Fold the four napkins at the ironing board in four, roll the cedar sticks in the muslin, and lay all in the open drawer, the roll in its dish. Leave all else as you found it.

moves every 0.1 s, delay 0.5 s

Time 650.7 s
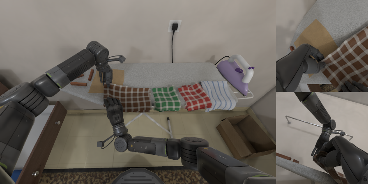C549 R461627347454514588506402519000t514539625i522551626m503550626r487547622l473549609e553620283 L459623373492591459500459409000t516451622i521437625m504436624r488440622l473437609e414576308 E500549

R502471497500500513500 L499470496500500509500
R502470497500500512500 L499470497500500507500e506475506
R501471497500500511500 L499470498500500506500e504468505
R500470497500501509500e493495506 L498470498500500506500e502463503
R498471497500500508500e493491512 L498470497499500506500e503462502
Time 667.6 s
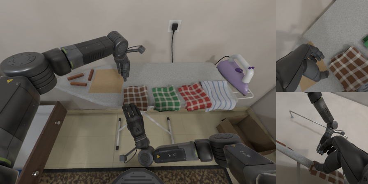C549 R486633334460526588489403523042t515518625i521575626m504575626r487575622l473577609e580615285 L484615380498595470493470405042t515481625i521425626m504425626r487424622l473423609e428556317 E500549

R503492497 L485491492509501499500
R503494498499501499500 L490494494506501499500
R502497499 L495497496503501500500
hold
hold
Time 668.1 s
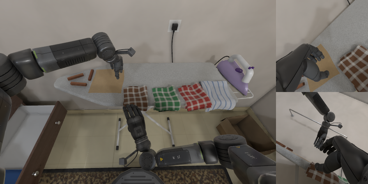C549 R488628331462530588488405527042t515518625i521575626m504575626r487575622l473577609e584614284 L475606378499600492489492401042t515481625i521425626m504425626r487424622l473423609e410553311 E500549

hold
hold
hold
L501500498
hold
hold
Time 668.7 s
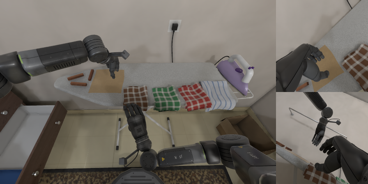C549 R489626330464532588487405529042t515518625i521575626m504575626r487575622l473577609e586614284 L471604376500600500487500401042t515481625i521425626m504425626r487424622l473423609e403552306 E500549

hold
R504497499498501500500 L497501498501499500500e497495498
R507492498495501499500 L492501496501498499500
R512485497492502497500 L485500493501497499500
R515481497490503496500e518489503 L481501491501497500500
R520477498488503496500e520486505 L478500491501496500500
R523476499486503496500e521484505 L478501490502496500500
R525477501486503495500e522482504 L481501490502495500500
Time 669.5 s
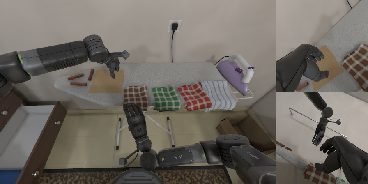C549 R489626330464532587487405530042t515518625i521575626m504575626r487575622l473577609e586614283 L471604376500600501488500401042t515481625i521425626m504425626r487424622l473423609e402552306 E500549

R527477502486503495500e521479504 L483501490502494500500
R529478503485503495500e523475505 L485502491501494500500
R531479505485502495500e525471506 L485503491501494500500
R532480507485501496500e526467505 L487504491501493500500
R533481509485501496500e528463504 L487504490501493500500
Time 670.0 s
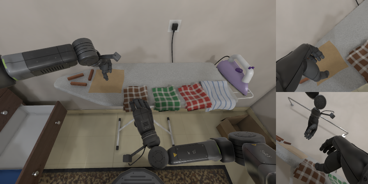C549 R497616329470551581483414548042t515518625i521575626m504575626r487575622l473577609e595608284 L461604373501600503494503400042t515481625i521425626m504425626r487424622l473423609e395552301 E500549

R535481512485502495500e529458502 L488504491502493500500
R536483514485502495500e529456497 L489505491502493500500
R535484513486502496500e528457493 L492506492501494501500
R534486512488501496500 L494506493501495501500
R528490510490501497500 L497505494501496500500
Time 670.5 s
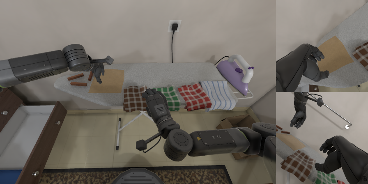C549 R512606331478572566478431569042t515518625i521575626m504575626r487576622l473577609e608595287 L453605368500600506505506400042t515481625i521425626m504425626r487424622l473423609e389552296 E500549

R520493508493501498500 L498503495501497500500
R510497503496501499500 L499502497500498500500
hold
hold
hold
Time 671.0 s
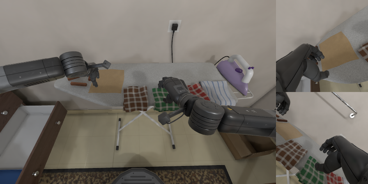C549 R530597337486587547476451584042t515518625i521575626m504575626r487576622l473577609e622575284 L448607365499600508516508402042t515481625i521425626m504425626r487424622l473423609e386554293 E500549

B502503500
B506511500
R499501500 B512523500
B519535500
B525544501
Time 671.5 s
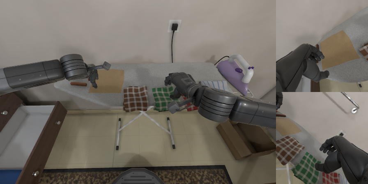C549 R535595339488591541476458587042t515518625i521575626m504575626r487576622l473577609e625570282 L448608364499600509519509402042t515481625i521425626m504425626r487424622l473423609e386554292 E500549

B529552501
B531556501
B531557500
B531556500
B529552500
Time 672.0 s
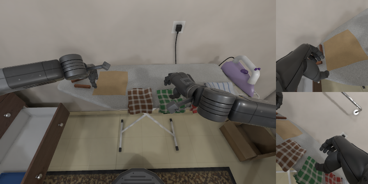C549 R534595340488590541476457587042t515518625i521575626m504575626r487576622l473577609e625571282 L446607364499600509519509402042t515481625i521425626m504425626r487424622l473423609e386554292 E500549

B525545501
B519536501
B513524500
B507513500
hold
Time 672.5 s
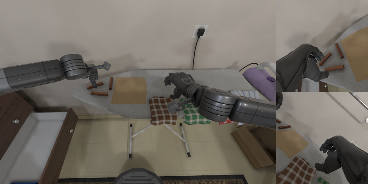C549 R535595339488591541476457587042t515518625i521575626m504575626r487576622l473577609e628570280 L448608364499600509519509402042t515481625i521425626m504425626r487424622l473423609e389554291 E500549

hold
hold
hold
L496503501
hold
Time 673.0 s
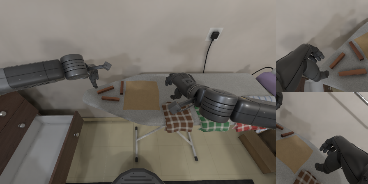C549 R536595339489591541476458587042t515518625i521575626m504575626r487576622l473577609e627570280 L449608363499600508519508402042t515481625i521425626m504425626r487424622l473423609e388554292 E500549

hold
hold
hold
Lt500502500i500497500m500499500
Lt500509501i501489502m500493501r500509497l500502500
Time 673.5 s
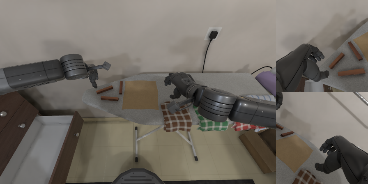C549 R535595339488591541476458587042t515518625i521575626m504575626r487576622l473577609e625570282 L447608364499600509519509402042t515481625i521425626m504425626r487424622l473423609e386554292 E500549

Lt500520501i502480501m501483501r501523484l503518495
Lt500526498i502478499m502474500r502535460l505534479
Lt500522497i502481497m502476499r502526453l506535458
Li501488497r501511463l501520457
Ll502505475
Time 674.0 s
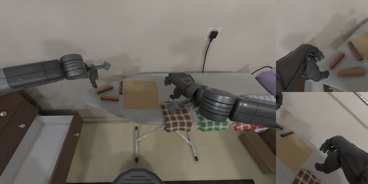C549 R535595340488590541476457587042t515518625i521575626m504575626r487576622l473577609e624570282 L447608364499600509519509402044t515482625i521424626m504424626r487425622l473423609e386554292 E500549

Lr500499495
Lr501500498l501500498
Lr500500498
Lr500500498
Lr500500499l500500499
